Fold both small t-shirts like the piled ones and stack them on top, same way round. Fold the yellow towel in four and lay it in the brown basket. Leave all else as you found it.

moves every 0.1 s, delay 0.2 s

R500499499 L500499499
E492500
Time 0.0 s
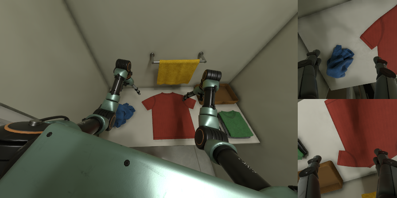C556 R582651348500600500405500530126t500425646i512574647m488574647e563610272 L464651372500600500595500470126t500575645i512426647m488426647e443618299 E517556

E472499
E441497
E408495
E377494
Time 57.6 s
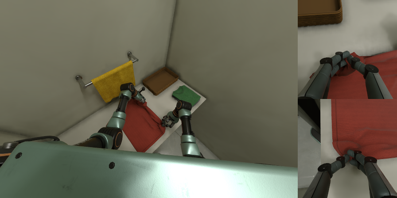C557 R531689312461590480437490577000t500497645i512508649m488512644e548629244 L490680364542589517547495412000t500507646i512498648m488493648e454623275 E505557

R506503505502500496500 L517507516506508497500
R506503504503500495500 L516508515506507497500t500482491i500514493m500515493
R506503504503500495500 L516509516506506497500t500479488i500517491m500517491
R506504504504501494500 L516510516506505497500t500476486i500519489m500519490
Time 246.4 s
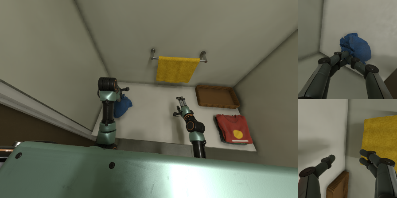C557 R555658343488542590494409542060t500461646i512538647m488538647e553628212 L449643350494593537516537409000t500506645i512495647m488493646e448629260 E505557

hold
hold
hold
hold
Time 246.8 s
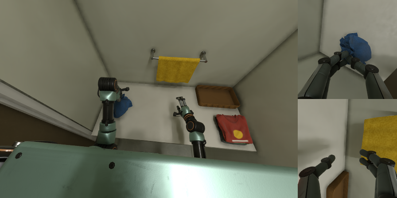C557 R555658343488542590494409542060t500461646i512538647m488538647e553628212 L449643350494593537516537409000t500506645i512495647m488493646e448629260 E505557

L502491499501502498500
L504483499502504494500
L507475499504506491500
L508470499505508488500
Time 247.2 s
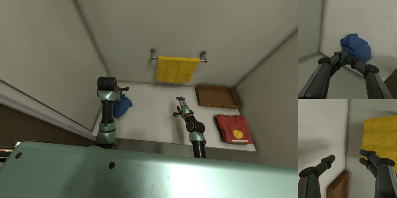C557 R555658343488543590494409542060t500461646i512538647m488538647e553628212 L450641350497593538515538409000t500506645i512495647m488493646e448629260 E505557

L509467499505508487500
L509466499505508486500
L510466499506509486500
L510466499505509487500
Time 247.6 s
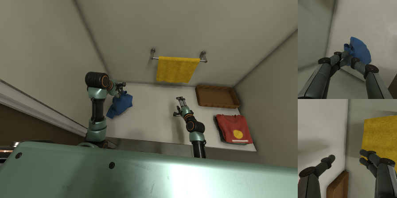C557 R555658343488542590494409542060t500461646i512538647m488538647e553628212 L454629350516589543512541410000t500506645i512495647m488493646e437628264 E505557

L511466498504508487500
L512467498504508487500
L513468499503507487500
L514468499502507488500
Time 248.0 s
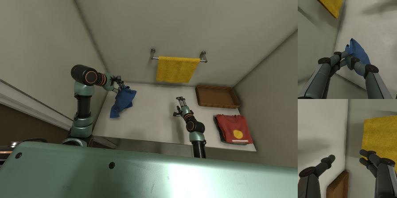C557 R555658343488542590494409542060t500461646i512538647m488538647e554628212 L459616350537581545510545411000t500505645i512495647m488493646e420624269 E505557

L516468499501506488500
L516469499501506488500
L516469499501506488500
L516469499501506489500
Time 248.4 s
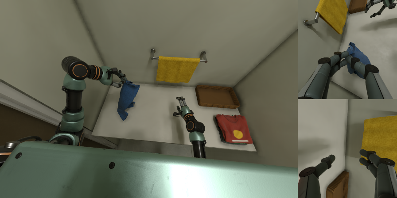C557 R555658343488542590494409542060t500461646i512538647m488538647e554628212 L465603350554572543509546412000t500505645i512495647m488494646e411618274 E505557

L517470498500506489500
L519470498499505489500
L520470498498505490500
L520471499497505490500
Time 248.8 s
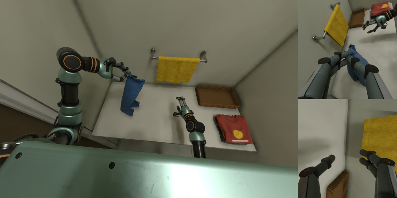C557 R555658343488542590494409542060t500461646i512538647m488538647e554628212 L472590349568563538509544411000t500505645i512495647m488494646e410614281 E505557

L520470499498505490500
L519471498498505490500
L519470498498505490500
L519470498498505490500
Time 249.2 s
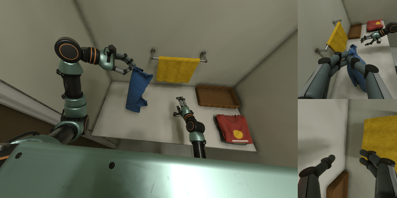C557 R555658343488543590494409542060t500461646i512538647m488538647e553628211 L480578349578554531509540409000t500505645i512495647m488494646e416612288 E505557

L519471498498504490500
L519472498498504490500
L515478498498504492500
L511483498499503495500
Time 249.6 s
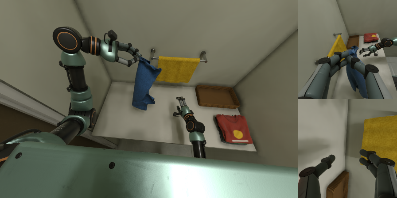C557 R555658343488543590494409542060t500461646i512538647m488538647e553628211 L488566349587543524508535407000t500505645i512495647m488495646e423609295 E505557

L506491499
L502496499500500499500
hold
L499499498
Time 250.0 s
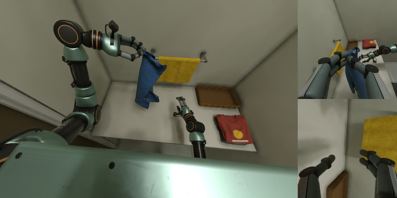C557 R555658343488543590494409542060t500461646i512538647m488538647e553628211 L492561348590538520507533406000t500505645i512495647m488495646e429607299 E505557

hold
Lm500520489
hold
hold
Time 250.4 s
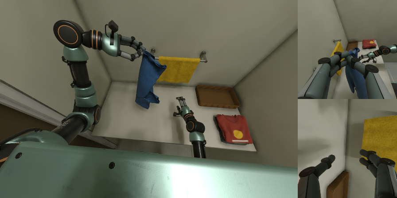C557 R555658343488543590494409542060t500461646i512538647m488538647e553628211 L492560348590538520507533406000t500505645i512495647m488496645e429607299 E505557

hold
hold
Lt500473482m500513492
hold
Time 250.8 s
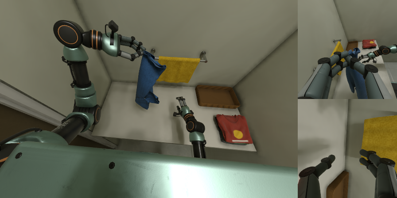C557 R555658343488543590494409542060t500461646i512538647m488538647e553628211 L492561348590538520507533406000t500503644i512495647m488502643e428607299 E505557

hold
hold
hold
hold
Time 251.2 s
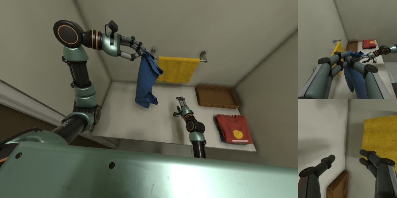C557 R555658343488543590494409542060t500461646i512538647m488538647e553628211 L492561348590538520507533406000t500503644i512494647m488502642e428607299 E505557

hold
hold
hold
hold
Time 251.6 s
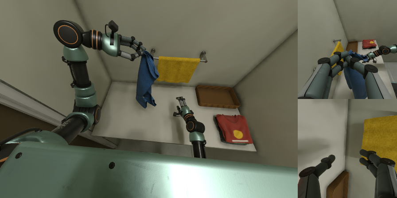C557 R555658343488543590494409542060t500461646i512538647m488538647e553628211 L492561348590538520507533406000t500503644i512494647m488502642e428607299 E505557

hold
hold
hold
hold
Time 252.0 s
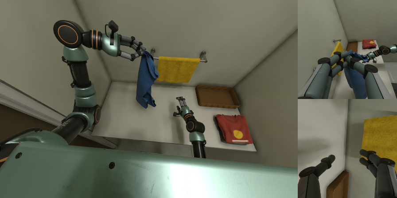C557 R555658343488543590494409542060t500461646i512538647m488538647e553628211 L492561348590538520507533406000t500503644i512494647m488502642e428607299 E505557

hold
hold
hold
hold
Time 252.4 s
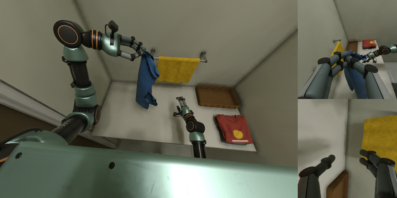C557 R555658343488543590494409542060t500461646i512538647m488538647e553628211 L492561348590538520507533406000t500503644i512494647m488502642e428607299 E505557

hold
hold
hold
hold
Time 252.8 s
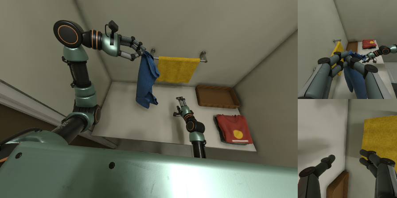C557 R555658343488543590494409542060t500461646i512538647m488538647e553628211 L492561348590538520507533406000t500503644i512494647m488502642e428607299 E505557

hold
hold
hold
hold
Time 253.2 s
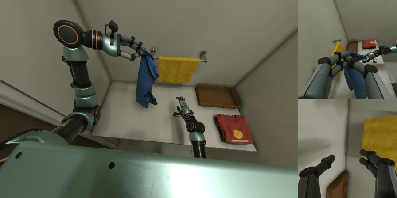C557 R555658343488543590494409542060t500461646i512538647m488538647e553628211 L492561348590538520507533406000t500503644i512494647m488502642e428607299 E505557

hold
hold
hold
hold
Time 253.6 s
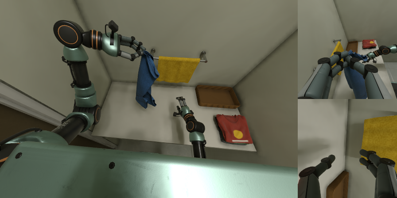C557 R555658343488543590494409542060t500461646i512538647m488538647e553628211 L492561348590538520507533406000t500503644i512494647m488502642e428607299 E505557

hold
hold
hold
hold
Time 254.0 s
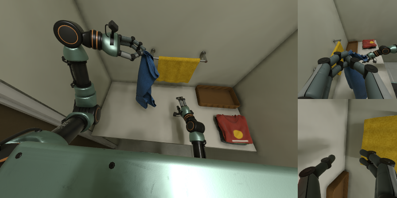C557 R555658343488543590494409542060t500461646i512538647m488538647e553628211 L492561348590538520507533406000t500503644i512494647m488502642e428607299 E505557

hold
hold
hold
hold
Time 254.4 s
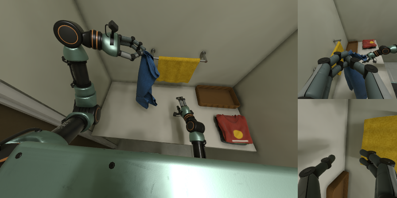C557 R555658343488543590494409542060t500461646i512538647m488538647e553628211 L492561348590538520507533406000t500503644i512494647m488502642e428607299 E505557

hold
hold
hold
hold
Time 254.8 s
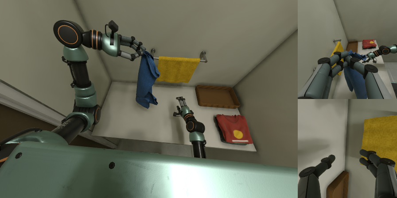C557 R555658343488543590494409542060t500461646i512538647m488538647e553628211 L492561348590538520507533406000t500503644i512494647m488502642e428607299 E505557

R499495501500500504500t500495500i500505500m500505500
R498491503500500508500
R496486507500499513500
R495484508499499516500
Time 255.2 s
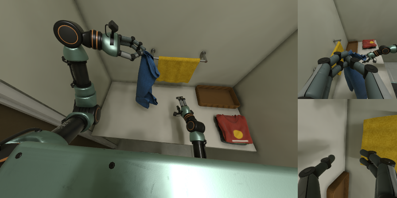C557 R554657344486542590497409542064t500459646i512540647m488540647e554628212 L492561348590538520507533406000t500503644i512494647m488502642e429607299 E505557

R494481509499498517500
R494480508498498517500
R493478507498498517500
R493478505498497517500
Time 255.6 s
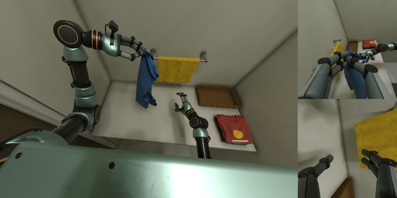C557 R552651347476539589516411543069t500456646i512542647m488543647e558629215 L492561348590538520507533406000t500503644i512494647m488502642e428607299 E505557

R492477505498496517500
R492477505497496517500
R491476504496496517500
R491475502496495516500
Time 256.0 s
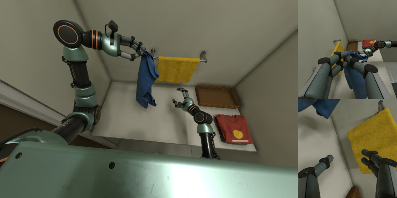C557 R549642350463534586535419547069t500456646i512542647m488543647e564630220 L492561348590538520507533406000t500503644i512494647m488502642e428607299 E505557

R491474500496494516500
R491474499496494515500
R491474498495494515500
R490472497495493515500
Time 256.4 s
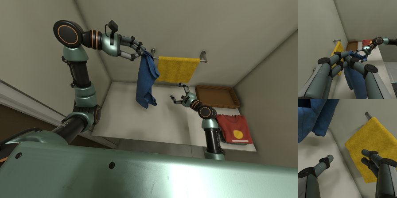C557 R545632351450529581549432555069t500456646i512542647m488543647e570630224 L492561348590538520507533406000t500503644i512494647m488502642e428607299 E505557

R490472496494492515500
R491471494494492515500
R491471492493491514500
R491471490493490513500
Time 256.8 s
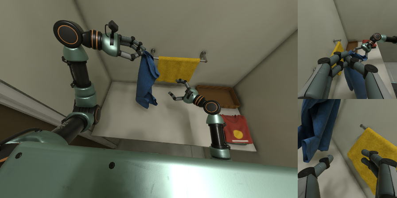C557 R540621350437523574556448565069t500456646i512542647m488543647e576629229 L492561348590538520507533406000t500503644i512494647m488502642e428607299 E505557

R491470489493490512500
R492471488493490512500
R492470486492489511500
R492471485492489510500
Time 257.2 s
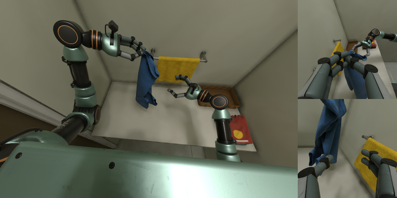C557 R536609346424517562555466576069t500456646i512542647m488543647e582627234 L492561348590538520507533406000t500503644i512494647m488502642e428607299 E505557

R493470482491489510500
R494471481491488509500
R495472479491488508500
R496473479491488507500
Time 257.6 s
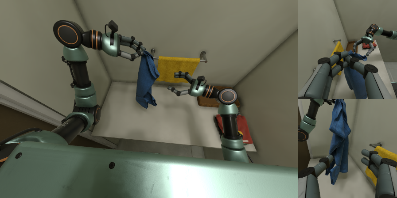C557 R533597339413512548546484588069t500456646i512543647m488543647e589624239 L492561348590538520507533406000t500503644i512494647m488502642e428607298 E505557

R497478482492490505500
R498484487495492504500
R499492493498496502500
R499497496
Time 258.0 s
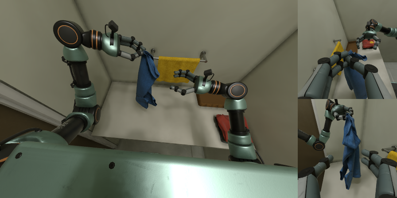C557 R531587331406509532532498595069t500456646i512543647m488543647e595621243 L492561348590538520507533406000t500503644i512494647m488502642e428607299 E505557

R499499498
R500499499500500500500
R500499499
Rt500504500i500496500m500496500
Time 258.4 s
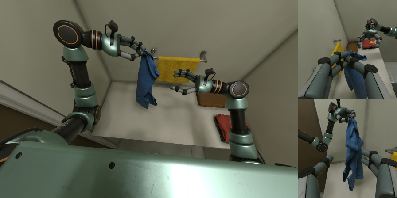C557 R531585330405508530530500595069t500456646i512543647m488543647e595620244 L492561348590538520507533406000t500503644i512494647m488502642e428607299 E505557

R499500499504501500500t500505500i500495500m500495500
R498500500509502500500m500495500
R496501501514502500500t500505500i500495500m500495500
R496501501517503500500t500506499i500495500m500495500
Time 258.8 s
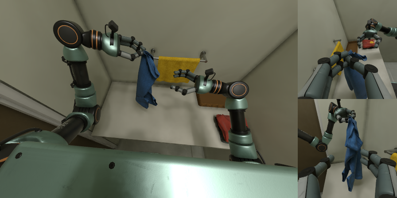C557 R531586330405507531531496595063t500459646i512539647m488539647e595621244 L492561348590538520507533406000t500503644i512494647m488502642e428607298 E505557

R496501502518503500500t500502500i500498500m500498500
R496500502519503500500t500506499i500495499m500495499
R495501502519503500500t500499500i500501500m500501500
R495501501519504500500i500501500m500501500
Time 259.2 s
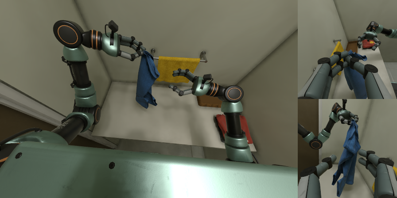C557 R529586332406499535534474590054t500464645i512535647m488535647e592623241 L492560348590538520507533406000t500503644i512494647m488502642e428607299 E505557

R496501501519504500500
R496501502519503500500i500501500m500501500
R496501502518503500500
R496501502518503500500
